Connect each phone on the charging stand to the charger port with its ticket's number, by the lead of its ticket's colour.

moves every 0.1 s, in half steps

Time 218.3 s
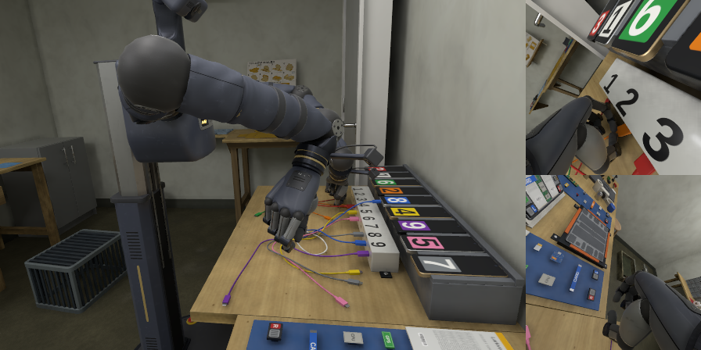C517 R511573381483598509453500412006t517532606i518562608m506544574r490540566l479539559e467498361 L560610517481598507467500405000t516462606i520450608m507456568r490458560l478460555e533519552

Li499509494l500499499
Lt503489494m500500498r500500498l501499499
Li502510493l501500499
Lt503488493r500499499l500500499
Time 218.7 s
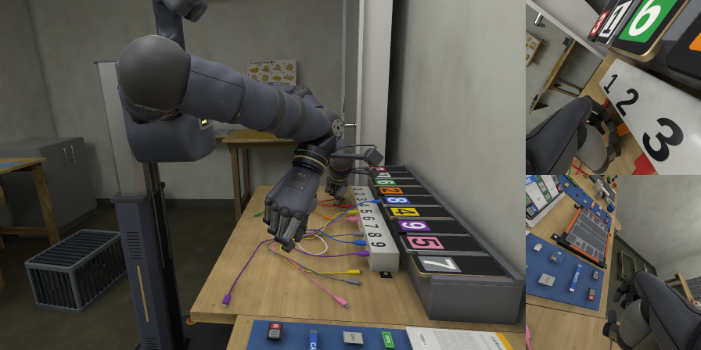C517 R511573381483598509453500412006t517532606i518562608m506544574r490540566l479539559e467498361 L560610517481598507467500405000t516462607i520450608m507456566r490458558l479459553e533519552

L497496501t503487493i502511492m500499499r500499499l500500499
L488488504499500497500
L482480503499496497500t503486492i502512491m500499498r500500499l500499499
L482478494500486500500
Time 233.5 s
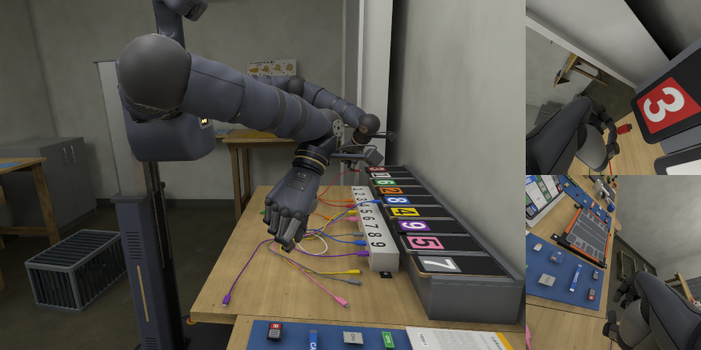C517 R511573381483598509453500412006t517532606i518562608m506544574r490540566l479539559e468498361 L580591557475597501501501400000t515460608i519448609m507455563r490457556l478459551e531511572

hold
hold
L500500500500496500500
L501500498500494500500
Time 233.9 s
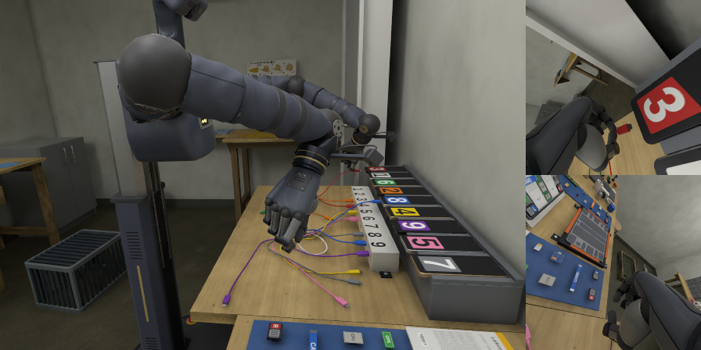C517 R511573381483598509453500412006t517532606i518562608m506544574r490540566l479539559e468498361 L580591556475597500502501400000t515460608i519448609m507455563r490457556l478459551e531511571

L504500498501492498500
L507500497500490496500
L513500498499492497500
L518500497500494500500
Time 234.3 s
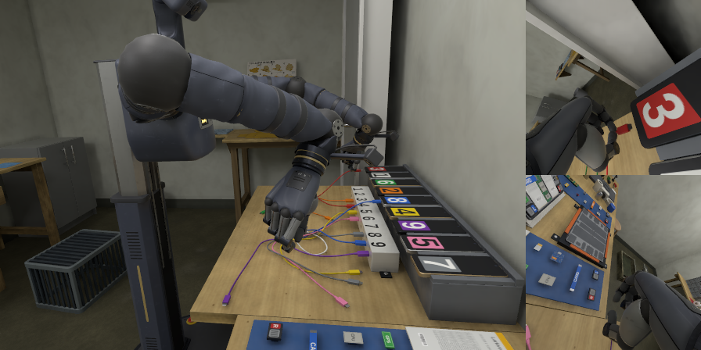C517 R511573381483598509453500412006t517532606i518562608m506544574r490540566l479539559e468498361 L582591556477597499509501400000t515460608i519448609m507455563r490457556l478459551e532512569

L518500497
L513498498501500498500
L512498500
L514498499
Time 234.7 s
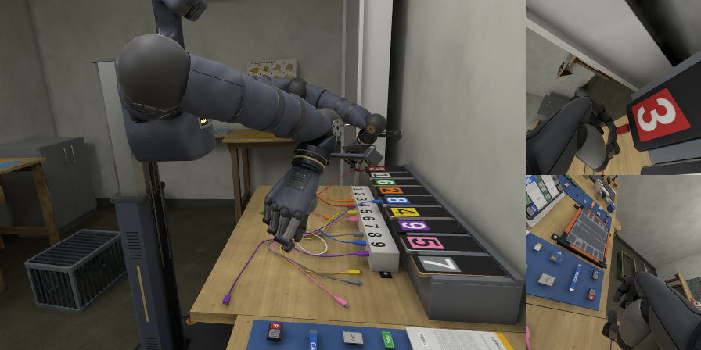C517 R511573381483598509453500412006t517532606i518562608m506544574r490540566l479539559e468498361 L584591556477597499510501401000t515460608i519448609m507455563r490457556l478459551e532513566

hold
hold
L502498497
R501500498 L495498497
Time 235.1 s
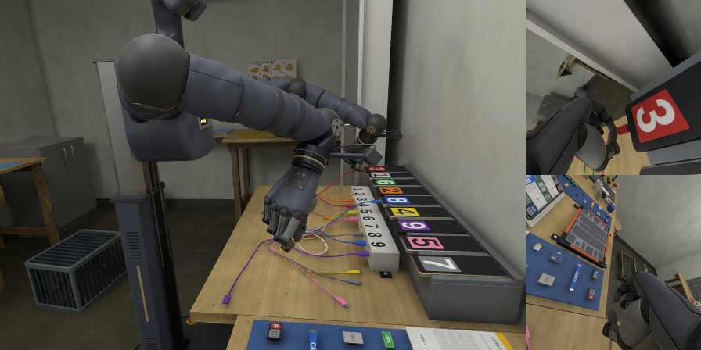C517 R510573381483598508453500412006t517532606i518562608m506544574r490540566l479539559e468498361 L584591556477597499510501401000t515460608i519448609m507455563r490457556l478459551e532513566

R501500498 L494496499
R500500500 L497494498
L501494498
L507496497
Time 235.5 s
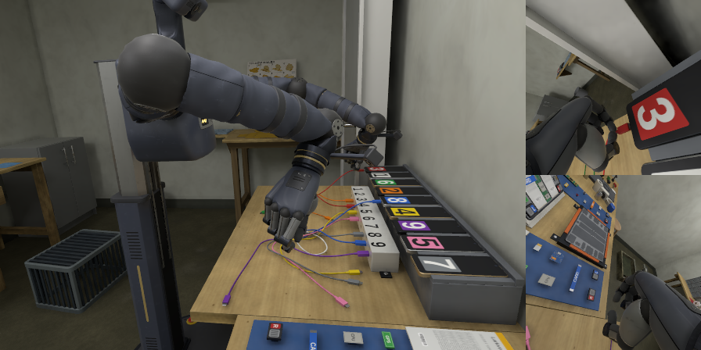C517 R511573381483598509453500412006t517532606i518562608m506544574r490540566l479539559e467498361 L584590555477597499510501400000t515460608i519448609m507455563r490457556l478459551e532512567

L511498497
L513500498
L513500498
hold
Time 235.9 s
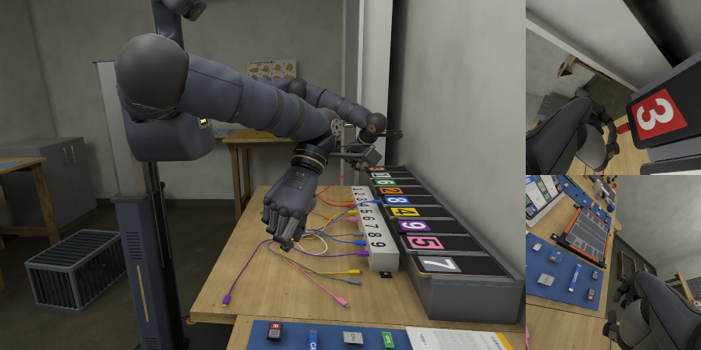C517 R510573381483598509453500412006t517532606i518562608m506544574r490540566l479539559e467498361 L584590555477597499510501401000t515460608i519448609m507455563r490457556l478459551e532513565

hold
L507498500
hold
hold
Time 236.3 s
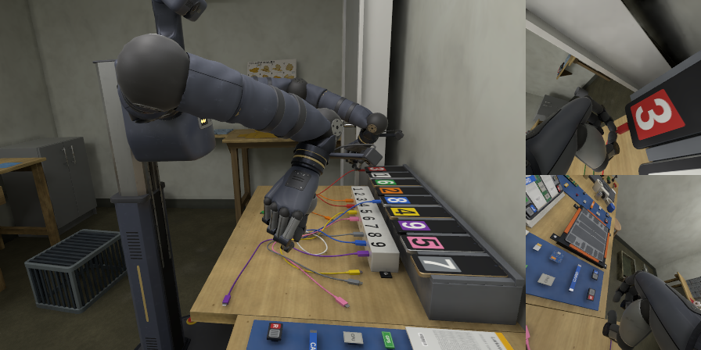C517 R510573381483598509453500412006t517532606i518562608m506544574r490540566l479539559e467498361 L585590555477597499510501400000t515460608i519448609m507455563r490457556l478459551e532513565

L512498500
L517498499
L518498497
hold
